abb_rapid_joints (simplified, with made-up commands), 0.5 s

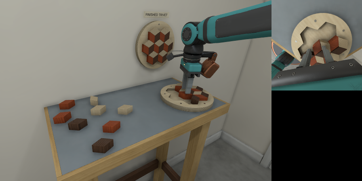R joints -8 -17 121 0 76 114, 473 58 56, 0 0 -100, 96 -27 0, 38. Camera -51 461 342, 85 -28 -44, -30 -95 2
MoveAbsJ [-8.1,-16.7,121.0,-0.1,75.7,113.9], v10, fine, tool0;
g_MoveTo 37.8;

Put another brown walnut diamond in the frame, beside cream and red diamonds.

MoveAbsJ [-20.3,-16.1,119.3,0.2,76.7,115.1], v150, fine, tool0;
g_MoveTo 44.8;
